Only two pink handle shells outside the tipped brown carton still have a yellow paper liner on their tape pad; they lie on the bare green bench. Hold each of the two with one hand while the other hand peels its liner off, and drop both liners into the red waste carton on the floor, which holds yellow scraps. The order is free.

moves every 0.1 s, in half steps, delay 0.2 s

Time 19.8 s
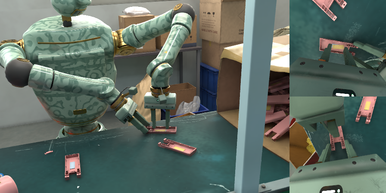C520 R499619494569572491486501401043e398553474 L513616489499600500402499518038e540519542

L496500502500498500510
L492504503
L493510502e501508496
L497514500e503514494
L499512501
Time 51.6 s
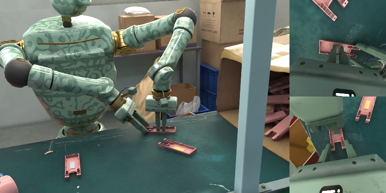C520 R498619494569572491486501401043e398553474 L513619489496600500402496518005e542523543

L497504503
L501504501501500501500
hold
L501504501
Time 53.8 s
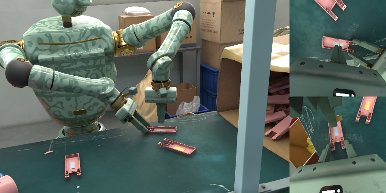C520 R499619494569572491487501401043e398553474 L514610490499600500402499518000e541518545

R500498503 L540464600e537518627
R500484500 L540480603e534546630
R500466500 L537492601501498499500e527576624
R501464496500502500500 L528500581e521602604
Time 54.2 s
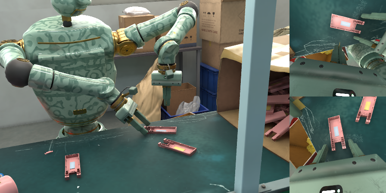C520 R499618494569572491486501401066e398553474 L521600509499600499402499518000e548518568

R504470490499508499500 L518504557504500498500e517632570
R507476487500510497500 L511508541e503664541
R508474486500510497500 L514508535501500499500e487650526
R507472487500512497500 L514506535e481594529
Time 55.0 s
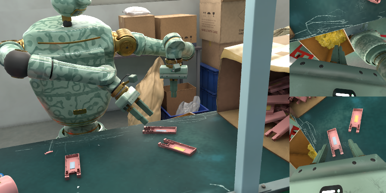C520 R502606488569570482474501404066e398546474 L529602532499600499402499518000e549567598

R542508411494548492500 L535574585501500499500e420554598
R530506430496540493500 L526584566e419560569
R513500463497522494500 L517584540
R502498489 L508566518
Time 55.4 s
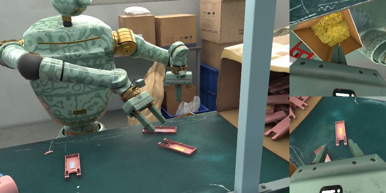C520 R511607470563566458444501417066e407549479 L536615550498600499402498518000e535580618

R500498497 L502532507
hold
hold
hold
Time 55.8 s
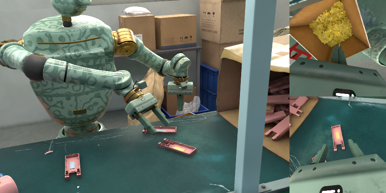C520 R512607467561564454439501421066e409551481 L538627554498600500402499518000e523592622

L499498501499500499540
L499498501499500499540
L500500500500500500540
L500500500500500500540
L500498500500500500540
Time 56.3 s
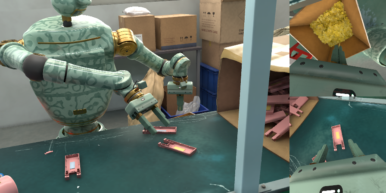C520 R512607467561564454439501421066e409551481 L538627554499600500402499518000e523592622

L499498501500500500540
L499500501500500500512
hold
hold
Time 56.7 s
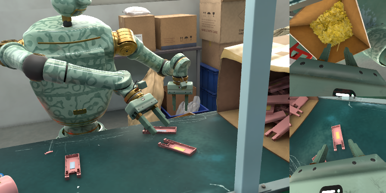C520 R512607467561564454439501421066e409551481 L538627554499600500402499518045e523592622

hold
hold
hold
hold
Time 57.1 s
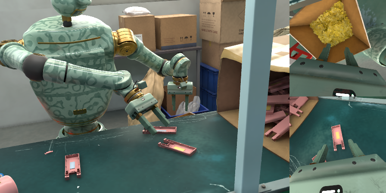C520 R512607467561564454439501421066e409551481 L538627554499600500402499518045e523592622

hold
hold
hold
hold
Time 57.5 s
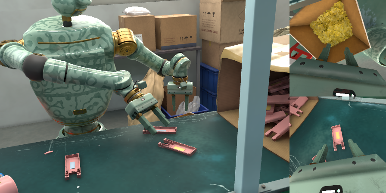C520 R512607467561564454439501421066e409551481 L538627554499600500402499518045e523592622

hold
hold
hold
hold
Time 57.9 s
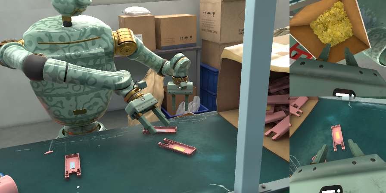C520 R512607467561564454439501421066e409551481 L538627554499600500402499518045e523592622

hold
hold
hold
hold
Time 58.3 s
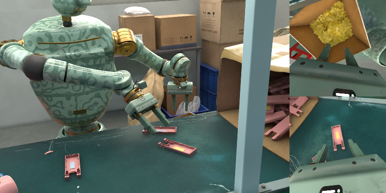C520 R512607467561564454439501421066e409551481 L538627554499600500402499518045e523592622

hold
hold
hold
hold
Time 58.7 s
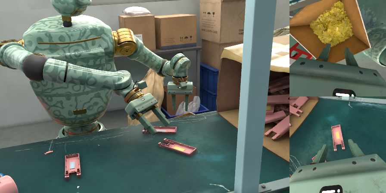C520 R512607467561564454439501421066e409551481 L538627554499600500402499518045e523592622

hold
hold
R508522497500502500497
R515546492
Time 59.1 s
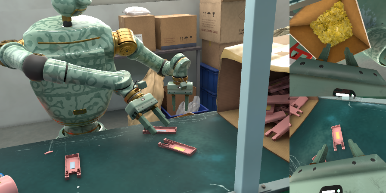C520 R512607467561564454439501421066e409551481 L538627554499600500402499518045e523592622

R513550495
R504538498
R499524501
R499514501
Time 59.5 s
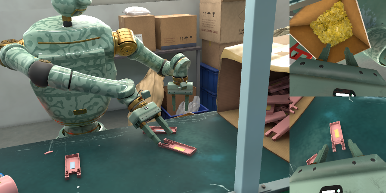C520 R514615466561564453438501421063e412557484 L538627554499600500402499518045e523592622

hold
hold
hold
R500498500499500501460
R500500500499500501460
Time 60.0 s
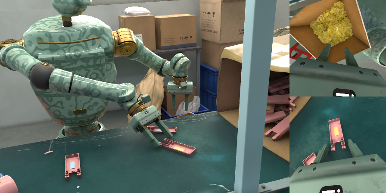C520 R514618466561564453438501421063e412560485 L538627554499600500402499518045e523592622

R500500500500500500460
R499500499500500500490
R499500499500500500490
R499500499500500500490
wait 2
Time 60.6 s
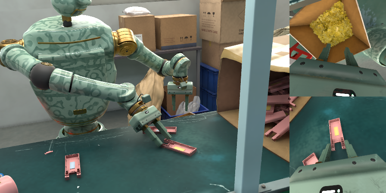C520 R514618466561564453439501421043e412560485 L538627554499600500402499518045e523592622

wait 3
Le497508494
Le490520490
R496492499 L493482493e507502490
R488476495500498500500 L480456484e541462492
R475466485500482500500 L468442470500510500500e566438479
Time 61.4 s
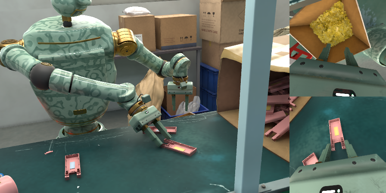C520 R514618466561564453439500421043e412560485 L538627554499600500402499518045e522594621

R458470475501456501500 L459444456501530501500e573440456
R448476468501444501500 L457456446501544501500
R444484469501448499500 L463468449500546500500
R444490472501452499500e428480466 L467474453499546501500
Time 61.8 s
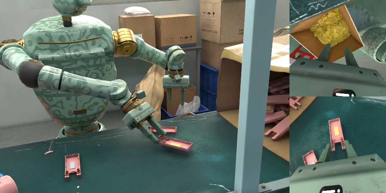C520 R509613462567565463452500412043e403555477 L532616547499600500404499528045e534583616

R447494472500456500500e441490475 L469478454499544501500
R450498472500462500500 L470484453499540501500
R454502473500464500500 L472486454499536501500e529466440
R455504477500464500500 L472486454499536501500e523472437
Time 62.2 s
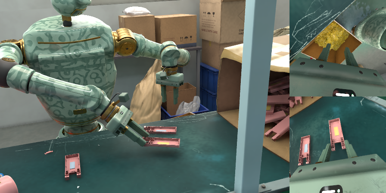C520 R497611456575565490486500401043e387551469 L524610536500600501419499559045e545574602

R458506480501466499500 L473488456499534501500e515486437
R461508483501468499500 L476490456499532501500e505514436
R463512484500468500500e497536506 L474490454499530501500e498530432
R465516484499468499500e507530507 L471490449499534501500e493530425
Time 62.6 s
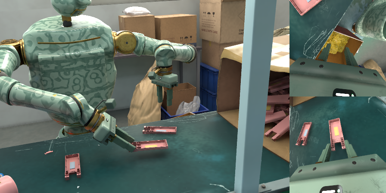C520 R488611450576565507509501400043e378561467 L519607527500600501436499576045e551567589

R467518486499474499500e510518507 L462490432499546499500e485528401
R470524485499482501500 L452490414499558499500e475530381
R480524489 L447490404499562501500e463526378
R491518495500498500500 L449494403499562501500e455522384
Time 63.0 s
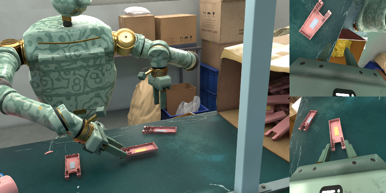C520 R480614446573564525532501405043e379567469 L513605516499600501458499591045e549574570

R497510500 L453496404497562500500e447520396
R499508499499500501500 L453500404497564500500e439522404
L456506407497562500500e438518417
L459508407497562500500e437512424
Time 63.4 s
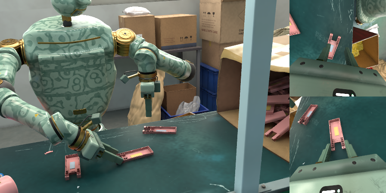C520 R477618444572563529537501407043e379569469 L502604495500600502504498600045e540578544

L464510412499562501500e437510436
L467512418497564503500e436512446
L472516425496562502500e435516456
L478518430496560502500e432518461
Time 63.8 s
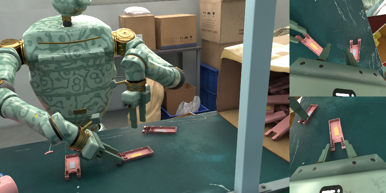C520 R477618444572563529538500407043e380569469 L492605472501600502556498583045e526580527

L485524434497558500500e430522467
L494530442497548500500e433526475
L508538456497526500500e443530488
L517542470497508500500e460528499
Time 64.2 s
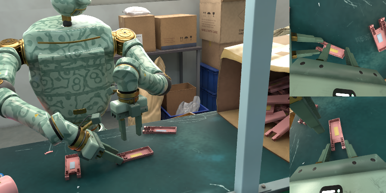C520 R477618444572563529538500407043e380569470 L486609456501600501588499548045e511583517

L515532487e485518505
L510516498e502510507
L507506501e506504505
hold
